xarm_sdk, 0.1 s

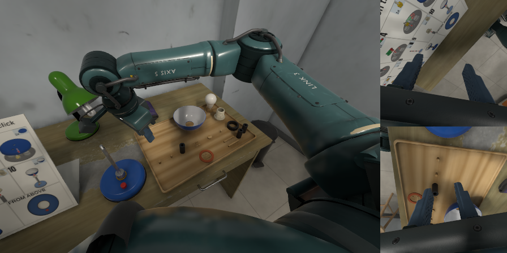R 422 -13 181, 13 -18 -98, 85 52 2, 34. L 381 361 300, 1 0 -100, -85 -52 -1, 64. Base. Head -22 45. Camera 105 -30 502, 66 -26 -71, -37 -93 0
right.set_servo_cartesian([422.0, -13.3, 180.9, 179.0, 12.5, 121.4])
right.set_gripper_position(266)
left.set_servo_cartesian([380.8, 360.7, 300.2, -179.4, -0.3, -58.8])
left.set_gripper_position(493)
base.move(0.0, 0.0, 0.0)
head.move(-21.8, 44.9)

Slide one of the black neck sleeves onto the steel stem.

right.set_servo_cartesian([429.3, -64.0, 152.7, 179.2, 18.2, 121.5])
left.set_servo_cartesian([380.7, 360.5, 300.4, -179.4, -0.3, -58.8])
